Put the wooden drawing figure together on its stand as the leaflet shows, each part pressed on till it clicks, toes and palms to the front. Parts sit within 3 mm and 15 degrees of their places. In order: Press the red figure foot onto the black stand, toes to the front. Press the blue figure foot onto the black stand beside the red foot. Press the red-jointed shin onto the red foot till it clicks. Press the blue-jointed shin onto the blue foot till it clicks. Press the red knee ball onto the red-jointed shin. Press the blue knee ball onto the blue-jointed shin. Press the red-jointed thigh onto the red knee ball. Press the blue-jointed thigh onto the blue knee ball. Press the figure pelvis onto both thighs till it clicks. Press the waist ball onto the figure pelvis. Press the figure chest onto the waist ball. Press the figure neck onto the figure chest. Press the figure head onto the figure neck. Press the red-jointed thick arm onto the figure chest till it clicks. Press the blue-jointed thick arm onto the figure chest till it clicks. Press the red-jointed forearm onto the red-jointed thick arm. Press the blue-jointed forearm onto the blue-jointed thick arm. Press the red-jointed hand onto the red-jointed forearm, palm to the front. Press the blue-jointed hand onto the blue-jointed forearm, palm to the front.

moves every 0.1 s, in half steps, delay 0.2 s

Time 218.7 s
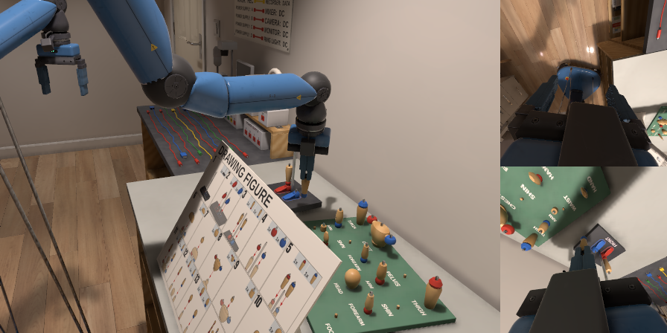C524 R538606474503599517402500519005e466537427 L374569517500600500600500499094e341536448

R495504552501490498500
R495502535502492501500
R498500521
R497500512500498500500
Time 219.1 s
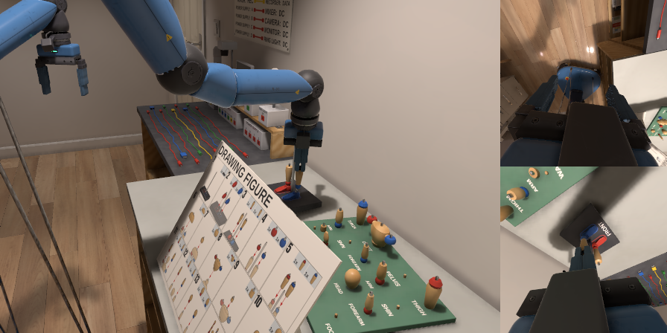C524 R537607487502598518401500511005e470533434 L374569517500600500600500499094e341536448

R499498508500498500500
hold
hold
hold
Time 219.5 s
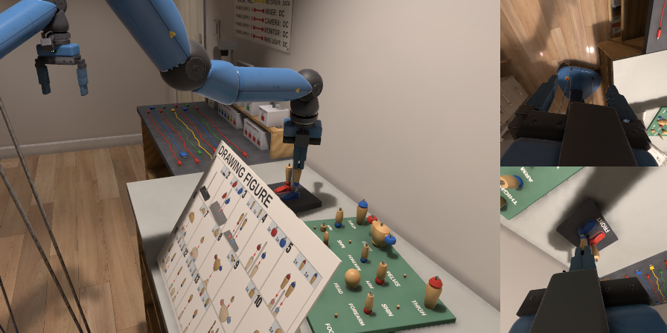C524 R537607489502598518400500509005e471532435 L374569517500600500600500499094e341536448

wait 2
R500502500
R500508500
R500510500498500499500
R500510500
R500508500
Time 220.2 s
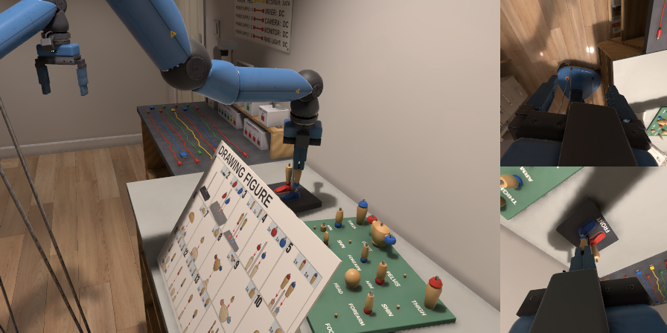C524 R537608488502598518400500509005e471532435 L374569517500600500600500499094e341536448

R501508498
R501510498
R500508500
R500508500
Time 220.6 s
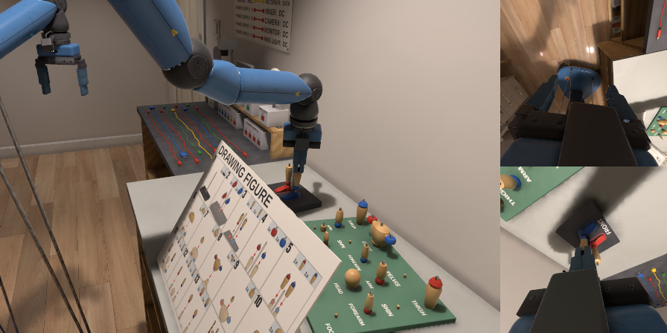C524 R537611488502599517400500509005e472532436 L374569517500600500600500499094e341536448

R500508500
R500508500
R498510499
R498514499
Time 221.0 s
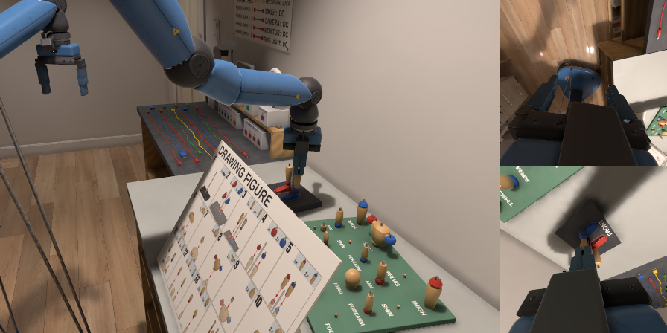C524 R537612489502598517400500509005e472531436 L374569517500600500600500499094e341536448

R499516497
R502502501500500500500
R501502498
hold
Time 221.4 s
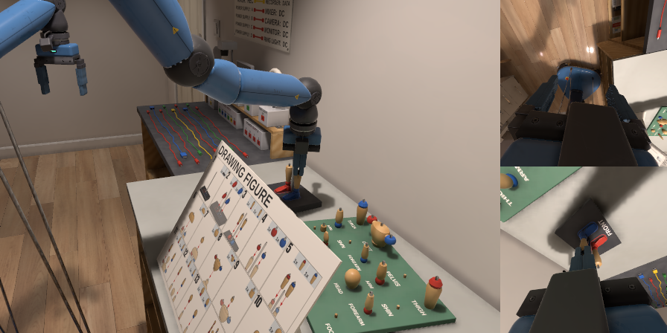C524 R537612489502598518400501509005e472531436 L374569517500600500600500499094e341536448

hold
hold
hold
R501502498498500499510
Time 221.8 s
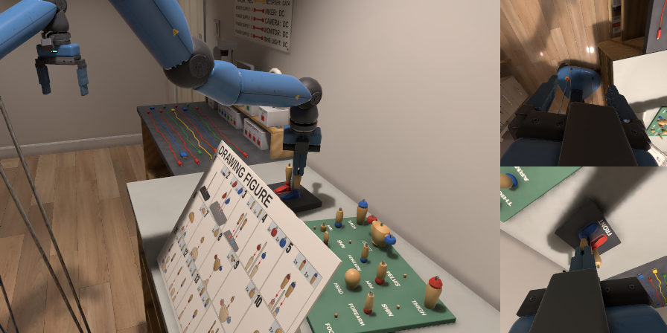C524 R537612489502598518400500509005e472531436 L374569517500600500600500499094e341536449

hold
hold
hold
hold
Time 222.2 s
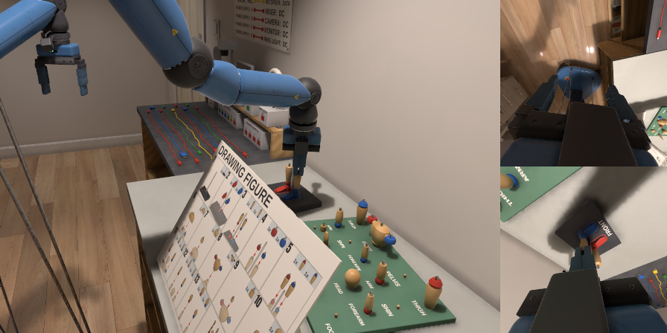C524 R537612489502598517400501509005e472531436 L374569517500600500600500499094e341536449

hold
R500494500
R499482497499500502500
R500472489499502502500
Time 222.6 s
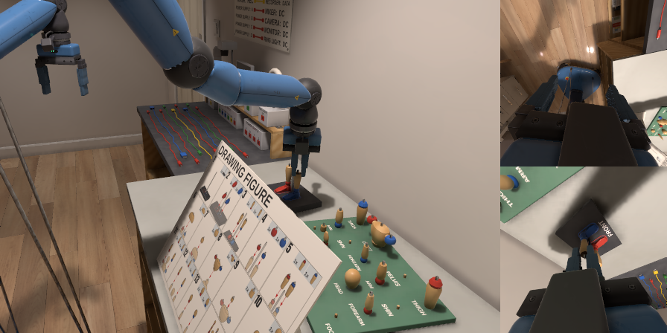C524 R537613488502598517400501509015e472532436 L374569517500600500600500499094e341536449

R502480462496508500500
R505496433491512501500
R507510410488516502500
R509520396486520503500
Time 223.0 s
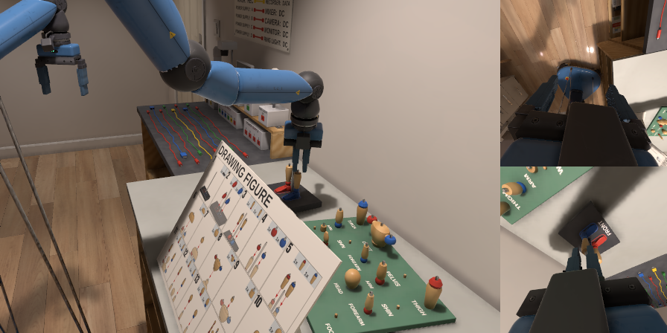C524 R537608483502599514401500513015e469534432 L374569517500600500600500499094e341536449

R510524392485520505500
R510524394485520505500
R508524393485520505500
R507524395485520505500
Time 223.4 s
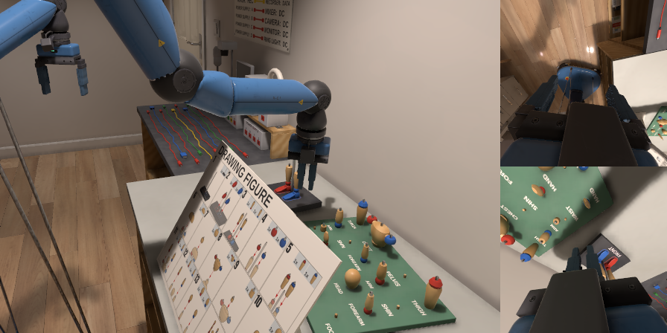C524 R539613460501600504404500527015e468537425 L374569517500600500600500499094e341536449

R507522395485520505500
R507520395485520505500
R507520400487520506500
R507518410490518505500
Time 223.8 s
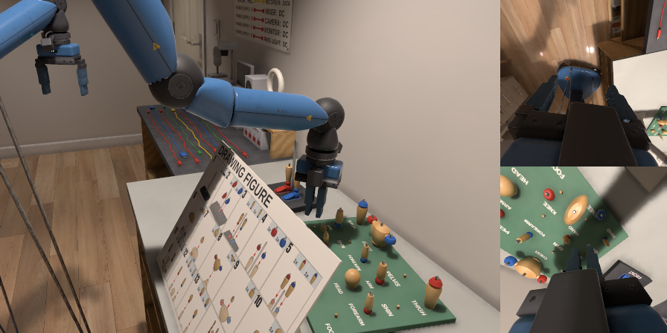C524 R541618437497600494409500542015e470537419 L374569517500600500600500499094e341536449

R504516429490514505500
R503510449492510503500
R502506467495506502500
R500504478
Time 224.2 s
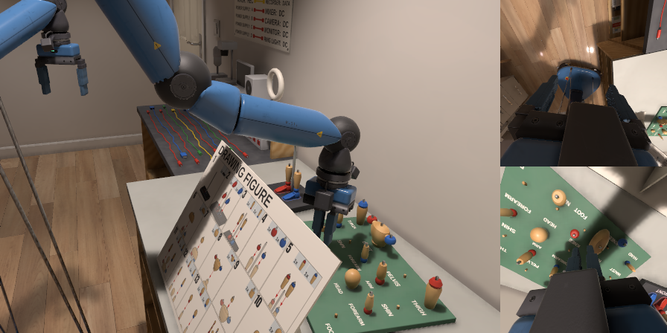C524 R542622419491599487415500553015e474535415 L374569517500600500600500499094e341536448

R501502487498502499500
R501500492
hold
R501500498499500502500
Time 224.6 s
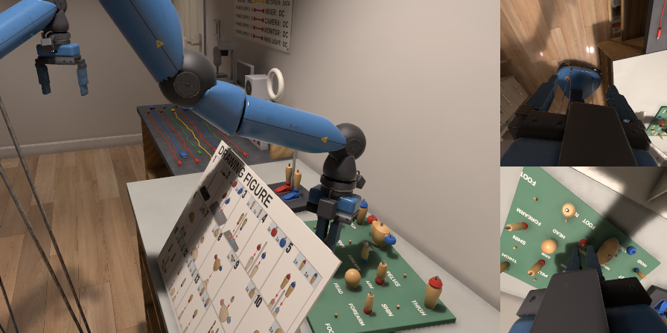C524 R542623414491598485417500555015e475535414 L374569517500600500600500499094e341536448

R500500500
hold
hold
R498502499
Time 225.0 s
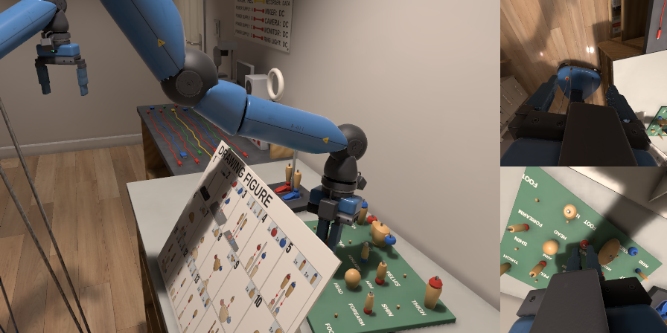C524 R543623414490598485417500555015e475534414 L374569517500600500600500499094e341536448

R497512501501500498500
R497522501
R499524502
R500520500502500501500
